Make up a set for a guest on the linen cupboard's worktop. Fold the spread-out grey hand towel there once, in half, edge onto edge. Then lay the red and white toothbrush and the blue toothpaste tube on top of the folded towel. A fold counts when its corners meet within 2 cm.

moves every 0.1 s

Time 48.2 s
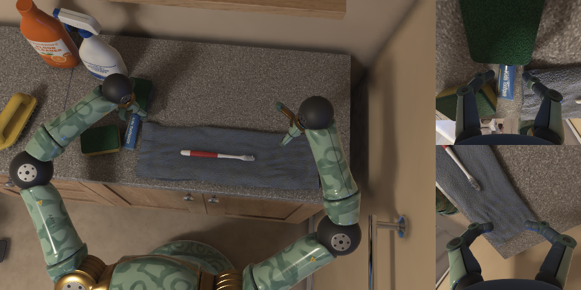C574 R542736329486598510557500582033t500478584i500522585e563721269 L446759346501600499598499481034t500523596i500478597e402721300

L499513498
L499511498
L499508499
L499505499
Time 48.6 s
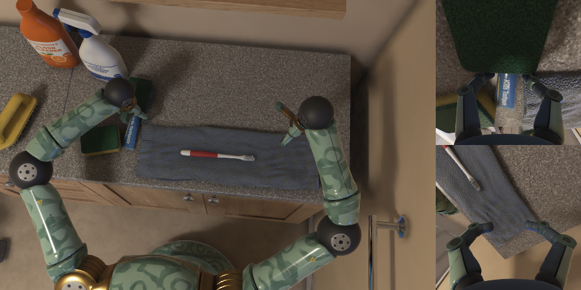C574 R542736329486598510557500582033t500478584i500522585e563721269 L446763345501600500598499481034t500523596i500478597e401723300

hold
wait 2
Lt500496500i500505500
hold
Lt500495500i500505500
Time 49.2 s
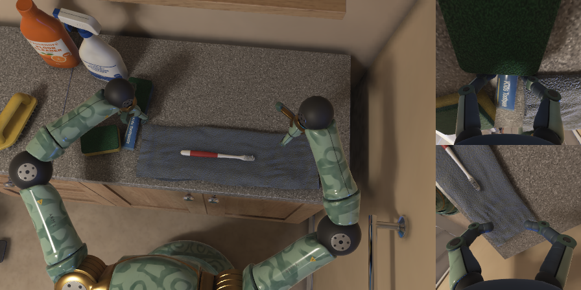C574 R542736329486598510557500582033t500478584i500522585e563721269 L446764345501600499598499481028t500520596i500481597e401723300

Lt500496500i500505500
Lt500496500i500505500
Lt500499500i500503499
Lt500494499i500510497
